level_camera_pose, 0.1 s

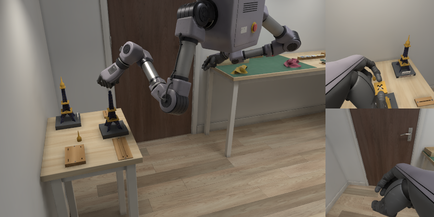R 272 508 1750, -63 77 -13, -20 0 98, 19, tips 15 30 124, 22 63 126, 5 64 126, -11 40 66, -27 38 59. L -264 449 1258, -15 88 44, 87 -10 49, 12, tips 15 -27 109, 22 -63 110, 5 -44 66, -12 -42 59, -28 -39 53. Base. Camera 700, 0 41 91, 100 1 0
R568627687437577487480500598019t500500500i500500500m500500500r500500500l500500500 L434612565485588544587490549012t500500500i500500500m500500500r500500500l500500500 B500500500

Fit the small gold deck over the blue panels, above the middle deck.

Rm500501500l500501500 L434613565485588545587490549000t501497499i500503499m500500499r500500499
